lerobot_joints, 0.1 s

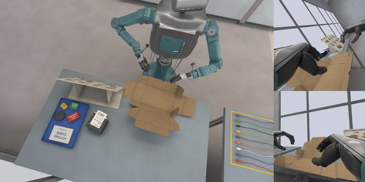R joints -9 61 -23 142 -43 -23 129, 399 -143 999, 46 76 -46, 82 -16 55, 34, tips 15 22 124, 21 71 125, 4 71 125. L joints 28 34 -22 123 -111 50 171, 465 65 1018, 23 -59 -78, -52 60 -61, 34, tips 15 -22 125, 21 -71 125, 4 -72 125. Torso joints 301. Base. Camera 1059 -105 2056, -39 -7 -92, -24 97 3
{"right_j1.pos": -8.6, "right_j2.pos": 60.5, "right_j3.pos": -23.4, "right_j4.pos": 141.6, "right_j5.pos": -43.5, "right_j6.pos": -22.6, "right_j7.pos": 128.8, "right_grip.pos": 35, "right_thumb_x.pos": 15.4, "right_thumb_y.pos": 22.2, "right_thumb_z.pos": 123.8, "right_index_x.pos": 20.7, "right_index_y.pos": 70.9, "right_index_z.pos": 124.9, "right_middle_x.pos": 4.0, "right_middle_y.pos": 71.3, "right_middle_z.pos": 125.0, "left_j1.pos": 28.3, "left_j2.pos": 33.7, "left_j3.pos": -21.8, "left_j4.pos": 123.4, "left_j5.pos": -111.2, "left_j6.pos": 50.3, "left_j7.pos": 171.1, "left_grip.pos": 36, "left_thumb_x.pos": 15.2, "left_thumb_y.pos": -22.0, "left_thumb_z.pos": 124.6, "left_index_x.pos": 21.3, "left_index_y.pos": -71.2, "left_index_z.pos": 125.3, "left_middle_x.pos": 4.2, "left_middle_y.pos": -71.5, "left_middle_z.pos": 125.3, "t1.pos": 300.6, "forward.pos": 0.0, "left.pos": 0.0, "turn_left.pos": 0.0}

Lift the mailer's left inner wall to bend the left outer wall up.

{"right_j1.pos": -14.5, "right_j2.pos": 47.7, "right_j3.pos": -22.8, "right_j4.pos": 136.9, "right_j5.pos": -61.9, "right_j6.pos": -15.4, "right_j7.pos": 125.6, "right_grip.pos": 36, "right_thumb_x.pos": 15.5, "right_thumb_y.pos": 21.9, "right_thumb_z.pos": 123.9, "right_index_x.pos": 20.7, "right_index_y.pos": 71.1, "right_index_z.pos": 124.9, "right_middle_x.pos": 4.1, "right_middle_y.pos": 70.9, "right_middle_z.pos": 125.1, "left_j1.pos": 8.1, "left_j2.pos": 29.1, "left_j3.pos": -11.4, "left_j4.pos": 128.0, "left_j5.pos": -110.7, "left_j6.pos": 40.8, "left_j7.pos": 162.5, "left_grip.pos": 36, "left_thumb_x.pos": 15.3, "left_thumb_y.pos": -22.0, "left_thumb_z.pos": 124.7, "left_index_x.pos": 21.3, "left_index_y.pos": -71.1, "left_index_z.pos": 125.7, "left_middle_x.pos": 4.2, "left_middle_y.pos": -71.1, "left_middle_z.pos": 125.8, "t1.pos": 300.6, "forward.pos": 0.0, "left.pos": 0.2, "turn_left.pos": 0.0}
